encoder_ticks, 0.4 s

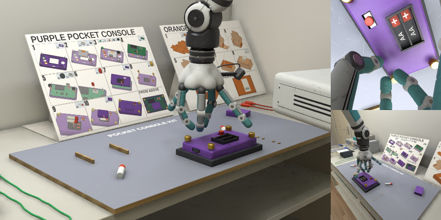R joints -32 24 126 0 31 -83, 414 222 83, 0 0 -100, -42 91 0, 22, tips 0 -19 147, 111 -36 131, 11 15 147, -11 15 147, -112 -36 130. Torso joints 709. Base. Camera -617 859 424, 86 -45 -25, -46 -89 2
1682,2317,3479,2046,2396,1106,22,0,-19,147,111,-36,131,11,15,147,-11,15,147,-112,-36,130,709,0,0,2048

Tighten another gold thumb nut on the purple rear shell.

1652,2323,3469,2048,2396,557,22,0,-19,147,113,-36,129,11,15,147,-11,16,147,-112,-36,129,709,0,0,2048
